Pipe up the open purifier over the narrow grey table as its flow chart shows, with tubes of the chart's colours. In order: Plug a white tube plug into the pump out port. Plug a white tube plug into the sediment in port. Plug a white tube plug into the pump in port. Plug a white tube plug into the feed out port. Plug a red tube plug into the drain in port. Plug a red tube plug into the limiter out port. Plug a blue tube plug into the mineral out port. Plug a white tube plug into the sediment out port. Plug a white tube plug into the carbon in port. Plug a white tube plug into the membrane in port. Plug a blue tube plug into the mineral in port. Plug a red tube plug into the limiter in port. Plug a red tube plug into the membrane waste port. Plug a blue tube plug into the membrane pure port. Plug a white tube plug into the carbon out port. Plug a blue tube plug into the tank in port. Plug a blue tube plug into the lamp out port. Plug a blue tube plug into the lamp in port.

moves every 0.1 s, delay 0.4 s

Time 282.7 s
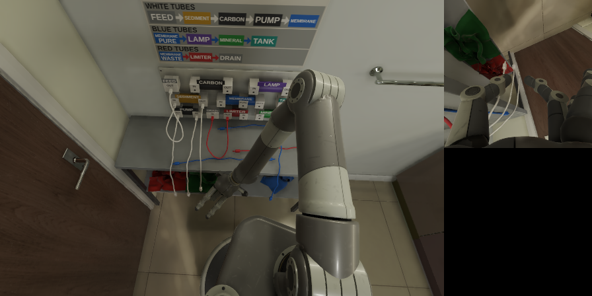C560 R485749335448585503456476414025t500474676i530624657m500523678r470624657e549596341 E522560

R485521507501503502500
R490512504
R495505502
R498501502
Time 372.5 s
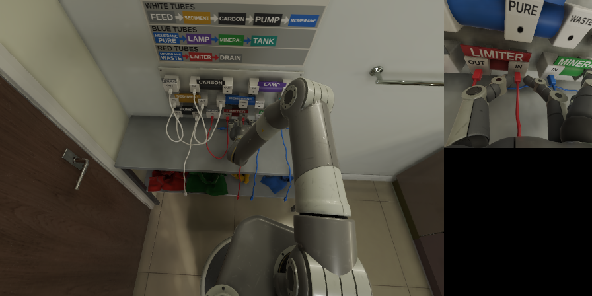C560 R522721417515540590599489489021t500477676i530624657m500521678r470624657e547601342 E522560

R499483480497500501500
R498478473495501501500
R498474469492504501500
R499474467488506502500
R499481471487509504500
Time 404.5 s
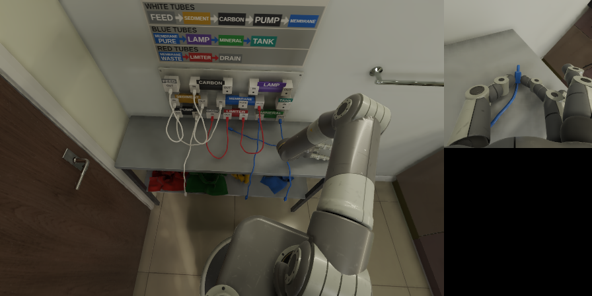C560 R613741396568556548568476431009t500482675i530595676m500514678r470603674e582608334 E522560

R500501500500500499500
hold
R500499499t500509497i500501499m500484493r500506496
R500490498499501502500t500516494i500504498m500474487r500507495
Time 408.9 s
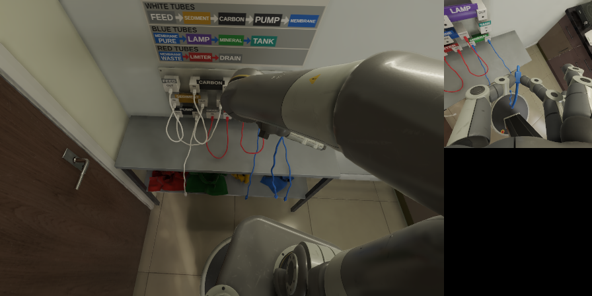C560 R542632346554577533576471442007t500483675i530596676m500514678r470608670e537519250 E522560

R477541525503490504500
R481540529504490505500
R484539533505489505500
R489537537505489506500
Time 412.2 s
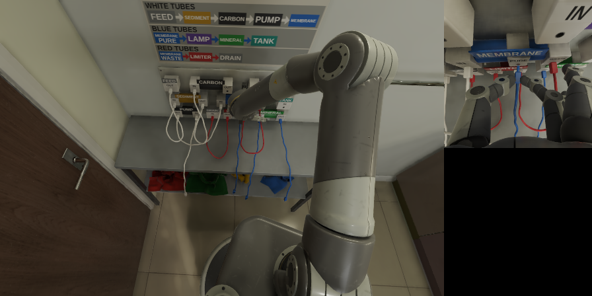C560 R519697415510581558599500484007t500483675i530596676m500514678r470608670e552564327 E522560

hold
hold
hold
R502501500508499498500e512507503
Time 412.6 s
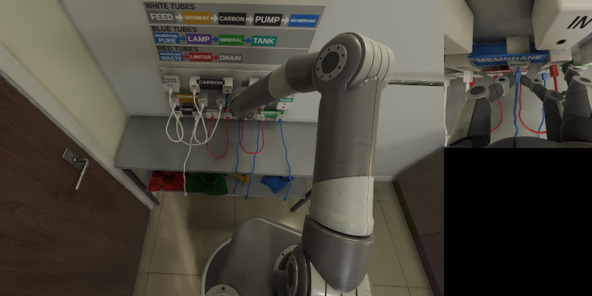C560 R519697417509581558599500484007t500483675i530596676m500514678r470608670e552565328 E522560

R503501499515499497500
R502500499518499498500
R502499500518498498500
R502499500518498498500
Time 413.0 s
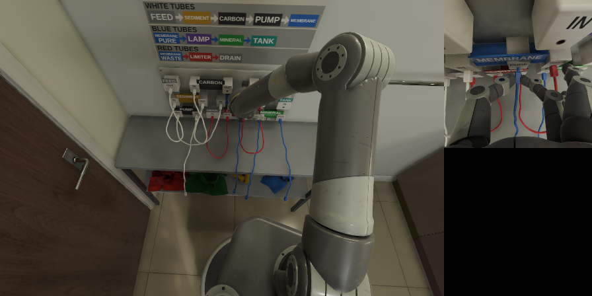C560 R519697417509581558599500484007t500483675i530596676m500514678r470608670e552565328 E522560

R502499500519499498500
R501500501519499498500
R501500501518498498500e505532512
R501500503
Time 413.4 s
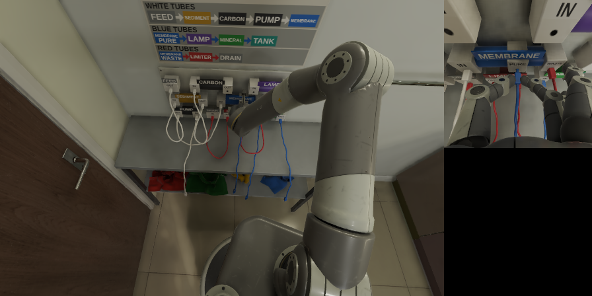C560 R520697417511565575599499486007t500483675i530596676m500514678r470608670e557571331 E522560

R500499506
R499498507501500500500
R500499509
R501499509
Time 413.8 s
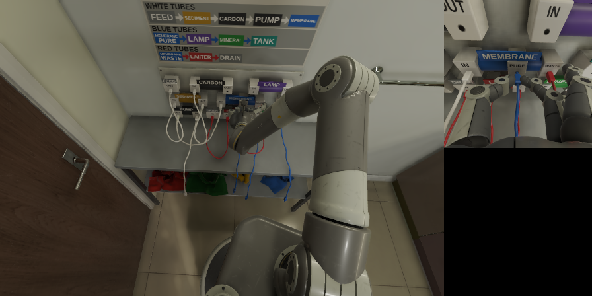C560 R520697417511543590599500489007t500483675i530596676m500514678r470609670e559582335 E522560

R500499508
R500500508
R501500509
R501500510
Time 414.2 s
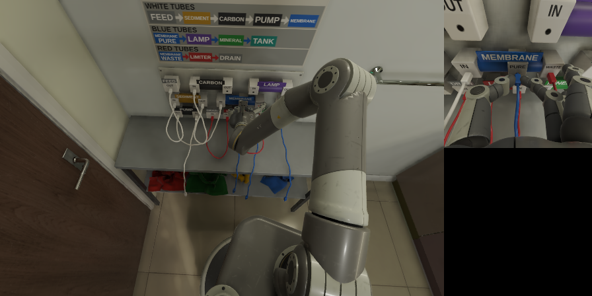C560 R520698418510542590599500489007t500484675i530596676m500514677r470609670e559584336 E522560

R501500510
R501500511
R501499510
R500499504
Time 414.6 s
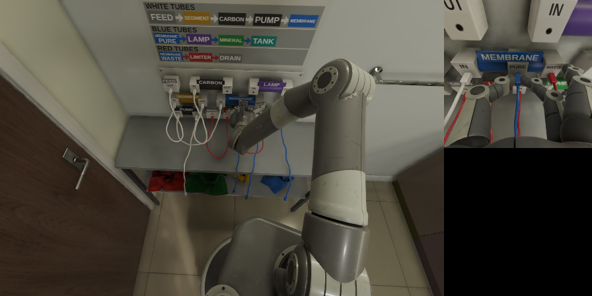C560 R520698419510541590599500489007t500484675i530596676m500514677r470609670e559585337 E522560

R500499500
R500499500
hold
hold
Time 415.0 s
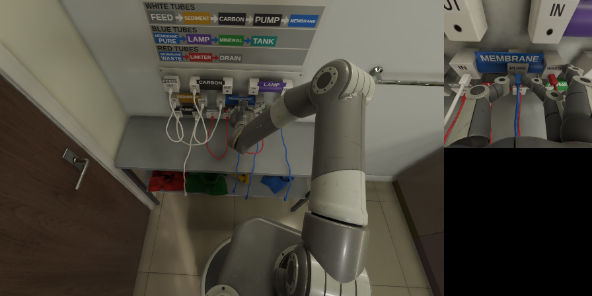C560 R520698419510541591599500489007t500484675i530596676m500514677r470609669e559585337 E522560

R500499498
R500499497
R499499497
hold
hold
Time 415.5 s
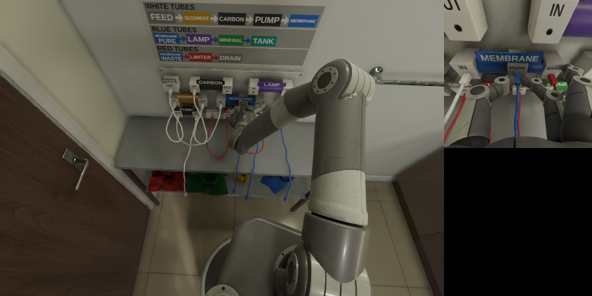C560 R520698419510541591599500489007t500483675i530596676m500514677r470609669e559585336 E522560

Rt500520491i500502499m500469484r500500499
Rt500510496i500513492m500484492r500505496
Rt500498500i500517490m500501499r500514489
Rt500494500i500522486m500507500
Rt500494500i500516489m500507500r500514488
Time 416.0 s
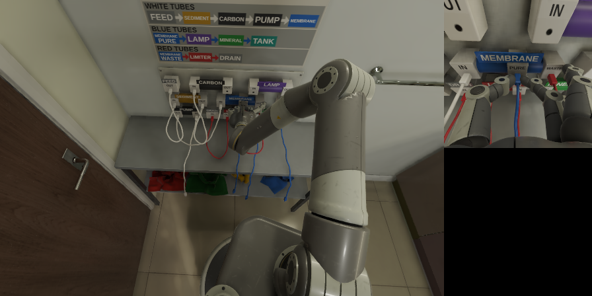C560 R520698419510541591599499489007t500483675i530596676m500514677r470609669e559585336 E522560

Rt500495501i500513490m500506501r500507494
R501501499t500498501m500502501r500505496
hold
Rm500499500r500502498
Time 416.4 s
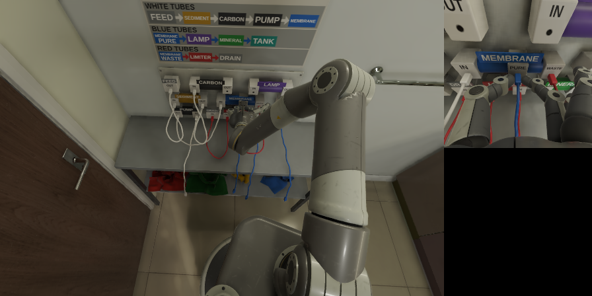C560 R520698418510541591599500489014t500480675i530615665m500518678r470620661e559585336 E522560

hold
hold
Rr500502498
R500498498r500503497
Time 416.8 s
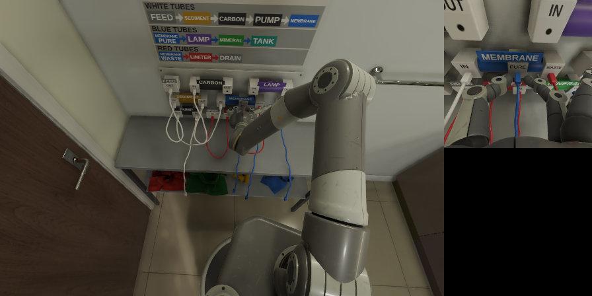C560 R520698418510541591599500489021t500477676i530625657m500521679r470624658e559585336 E522560

R500494493499500500500
R499489487498500500500
R499482478496500501500
R498477472494501501500
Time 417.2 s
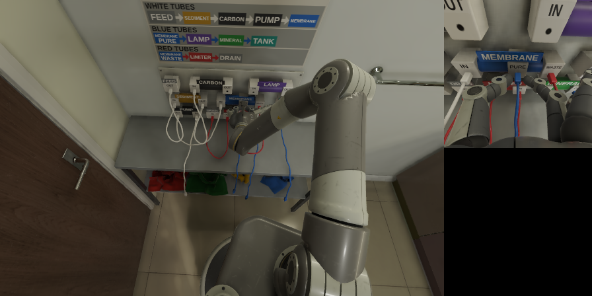C560 R520698418510541591599500489021t500477676i530625657m500521678r470623659e559585336 E522560

R496474466491504501500
R495476465488507500500
R492483469486510500500
R491491474485512501500t500497500m500503500
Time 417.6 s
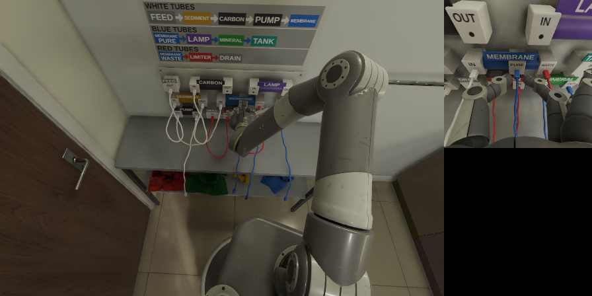C560 R520692410510545589599500489021t500477676i530625657m500521678r470622659e560578333 E522560

R491495476486514502500e484481488
R491496476486514502500
R492496476486514503500
R491496476486514504500
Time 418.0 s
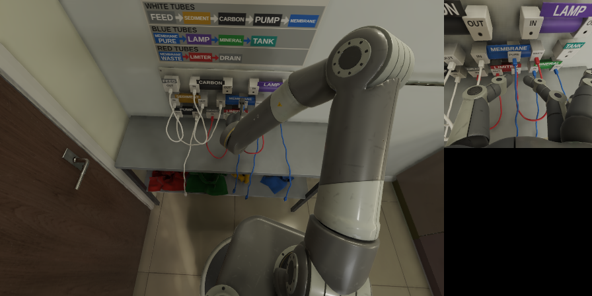C560 R518684397517558580598499480021t500477676i530625657m500521678r470622659e555561325 E522560

R490498477487514504500
R489500477487514504500
R487502477488515505500e497502502
R485505477489515506500
